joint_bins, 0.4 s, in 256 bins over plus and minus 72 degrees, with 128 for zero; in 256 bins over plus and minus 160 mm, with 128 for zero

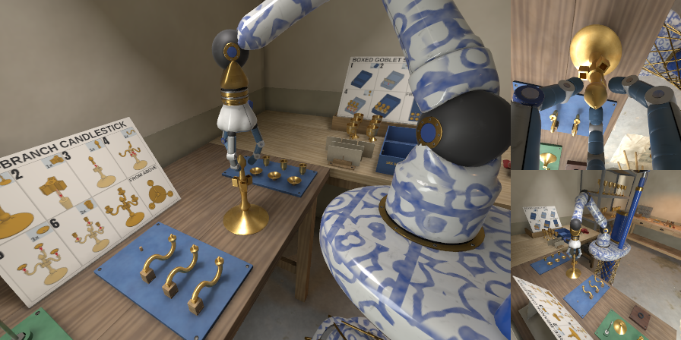R joints 43 39 71 115 -45 59 -124, 455 76 992, 1 -1 -100, -100 10 -1, 34, tips 0 -25 146, 22 12 147, -21 12 147. Torso joints 573. Base. Camera 65 452 1274, 58 -64 -50, -76 -65 -5

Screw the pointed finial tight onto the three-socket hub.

133 141 141 128 115 139 62 61 128 128 128 128 128 128 128 128 128 128 128 128 128
